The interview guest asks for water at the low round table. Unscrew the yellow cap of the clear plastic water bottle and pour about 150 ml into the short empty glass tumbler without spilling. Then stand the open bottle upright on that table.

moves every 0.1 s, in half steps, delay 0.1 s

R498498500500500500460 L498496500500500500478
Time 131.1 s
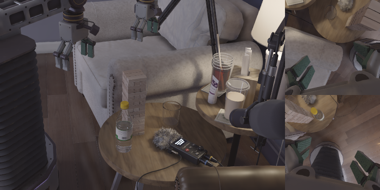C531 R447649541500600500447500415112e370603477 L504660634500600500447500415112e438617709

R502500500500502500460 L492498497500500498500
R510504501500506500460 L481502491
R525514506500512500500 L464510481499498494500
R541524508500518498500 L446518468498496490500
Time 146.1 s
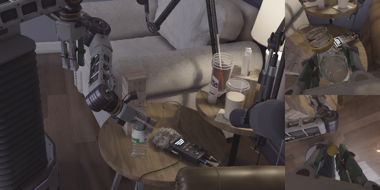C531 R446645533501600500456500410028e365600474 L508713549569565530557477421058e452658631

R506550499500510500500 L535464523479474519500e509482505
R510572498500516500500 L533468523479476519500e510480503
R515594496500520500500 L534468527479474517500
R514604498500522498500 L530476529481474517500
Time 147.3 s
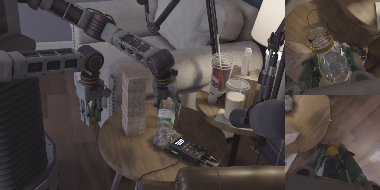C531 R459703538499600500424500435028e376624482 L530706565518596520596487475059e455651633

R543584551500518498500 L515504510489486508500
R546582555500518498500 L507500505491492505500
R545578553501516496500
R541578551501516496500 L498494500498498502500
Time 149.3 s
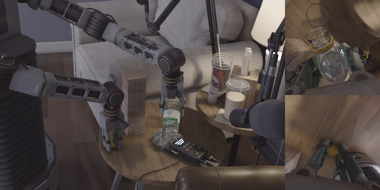C531 R475745556500600501413500452028e388649521 L533709567510599514598492485059e455650630

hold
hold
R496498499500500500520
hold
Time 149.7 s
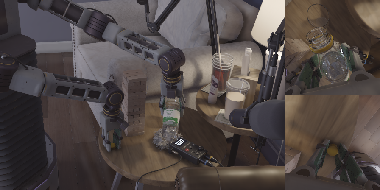C531 R475745556500600501413500452029e388649521 L533708567510599514599492485059e455650630

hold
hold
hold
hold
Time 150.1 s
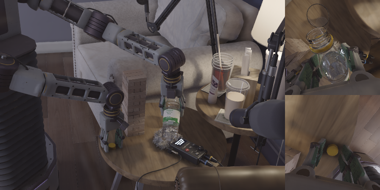C531 R475745556500600501413500452048e388649521 L533708567510599514599492485059e455650630

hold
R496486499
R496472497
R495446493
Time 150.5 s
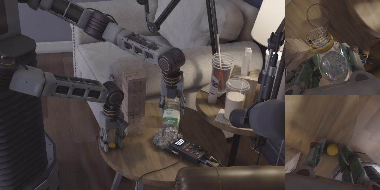C531 R475744556500600500412500452048e388648520 L533708567510599514599492485059e455650630

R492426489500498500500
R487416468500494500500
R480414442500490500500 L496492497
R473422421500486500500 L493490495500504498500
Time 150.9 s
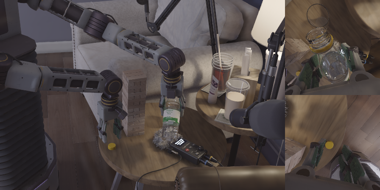C531 R473729552501600500414501449048e388641510 L533708567510599514599492485059e455650630

R469428410500484500500 L488488488503508496500
R468434406500482502500 L479484481509512491500
R470436406500482502500 L470480471514518488500
R470436404500482502500 L462478460518524487500e497496479
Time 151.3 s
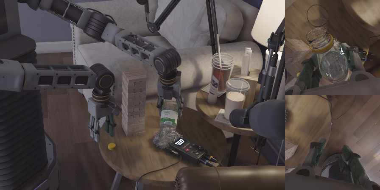C531 R467714531501600500421501438048e378630487 L530706563517597519596488475059e455651630

R468434404500482502500 L458476457520526485500e497496477
R469436408502482500500 L454478455520526485500e496498473
R469436408500482500500 L452486458520526485500e494502473
R470436406500482502500 L450490458520528485500e494502473
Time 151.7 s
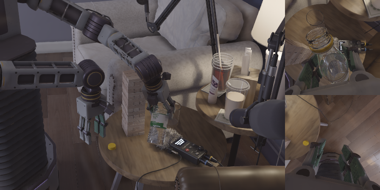C531 R461702514501600501429501430048e371625476 L522704555530591529589484458059e455651628

R470434406500482502500 L451492460520528485500
R469436408500482502500 L453496465520528485500
R469438410500482500500 L454500467520526485500
R472444419500484500500 L457504473520526485500
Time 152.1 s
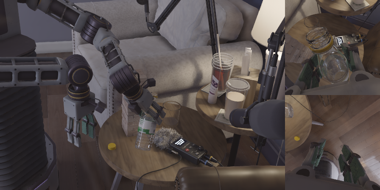C531 R455689494501600501439501421048e360619467 L512703547548581534576482437059e453652624

R476450428498488502500 L461504476520528485500
R483462451498490502500 L466506481520528485500
R488476472 L473508488520526485500
R494488487500498500500 L481510493522526485500
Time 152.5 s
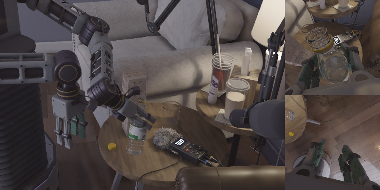C531 R451680481500600500447501415048e352615461 L504705542564568535559485421059e452653621

L486510498522526485500e501498496
L494510501520528485500e504496503
L501512506520528487500e503500505
L508520511518522489500e501502508
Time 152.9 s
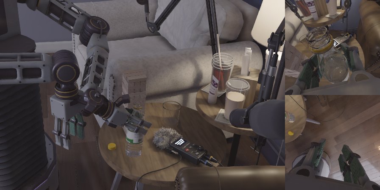C531 R451680480500600501447501415048e351615461 L502709541578554531541493409059e452653622

L512530514514516490500
L512530512507510495500
L507524507
L501512504
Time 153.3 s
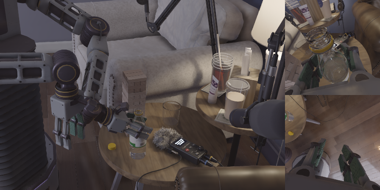C531 R451680480500600500447501415048e351614461 L505715543584547527531499405059e452654624

L498504502
L498500502
L500498502500500500500
hold
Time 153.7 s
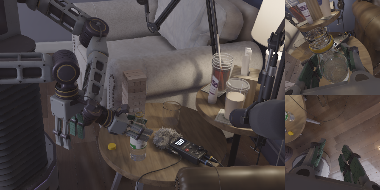C531 R451680480500600500447501415048e351614461 L505717544584547527531499405059e451656624

hold
L498496502
hold
R499498504
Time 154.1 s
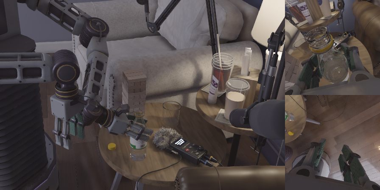C531 R451680480500600500447501415048e351614461 L505717544584547527531499405059e451656624

hold
R500496502
hold
hold
L500498502502500498531
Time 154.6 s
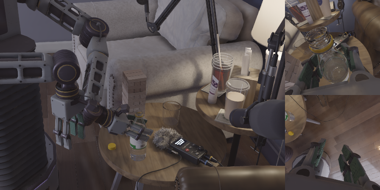C531 R451680480500600500447501415048e351614461 L505717544584547527531499405059e451656624

hold
L500498502500500500500
hold
hold
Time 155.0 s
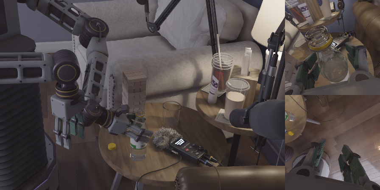C531 R451680480500600500447501415048e351614461 L505717544584547527531499405088e451656623

hold
hold
hold
hold
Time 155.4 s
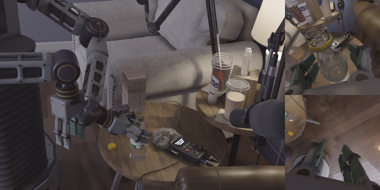C531 R451680480500600500447501415048e351615461 L505717544584547527531499405090e451656623

L498500502500500498500
L498506500503500494500
L496516499503500490500
L494522499504502488500
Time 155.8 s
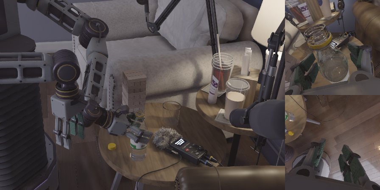C531 R451680480500600500447501415048e351614461 L505718544585545528531499405090e451656623

L494530499506500485500
L494534499507500481500
L492534499507500481500
L494528499506502485500
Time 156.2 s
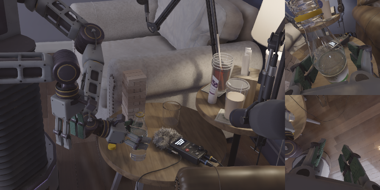C531 R451680480500600500447501415048e351614461 L504725543589535529531500405090e446661617

L496516499503502490500
L498510502503500494500
L500502502501500496500
L498500502
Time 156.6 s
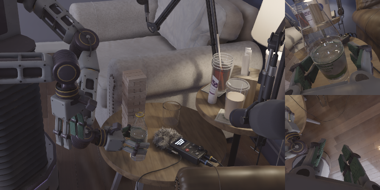C531 R451680480500600500447501415048e351614461 L504729543592526530531500405090e442664613

hold
hold
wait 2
L500498502
L502498502e499496492
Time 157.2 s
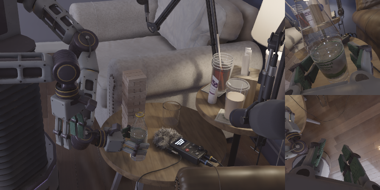C531 R451680480500600500447501415048e351615461 L504730543592525530531500405090e442664613

hold
L500496502
hold
hold
L500496502500500500466
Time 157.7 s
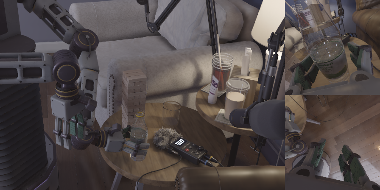C531 R451680480500600500447501415048e351615461 L504730543592525530531500405090e442664613

hold
hold
hold
hold
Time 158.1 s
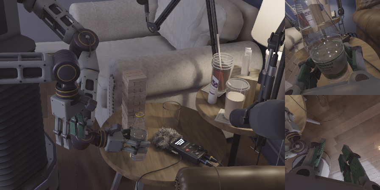C531 R451680480500600500447501415048e351615461 L504730543592525530531500405060e442664613

hold
hold
hold
L498494502
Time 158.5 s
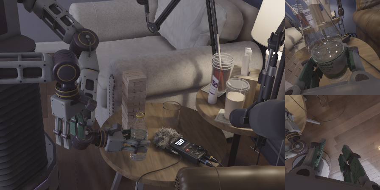C531 R451680480500600500447501415048e351615461 L504730543592525530531500405058e442664613

L498486500
L496472497498498502500
L494458497495494503500
L492462499489488508500
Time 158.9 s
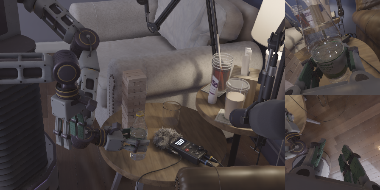C531 R451680480500600500447501415048e351615461 L504728542592526530531500405058e443663613

L492472499480482515500
L496476499475478517500
L502478502475476517500
L507476505477476517500
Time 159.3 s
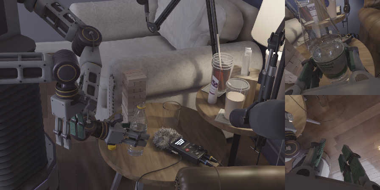C531 R451680480500600500447501415048e351615461 L502722542583541537544490411058e445661615

L513474510477478517500e510484501
L520470513477478517500
L526468518475478517500
L529466521475478517500
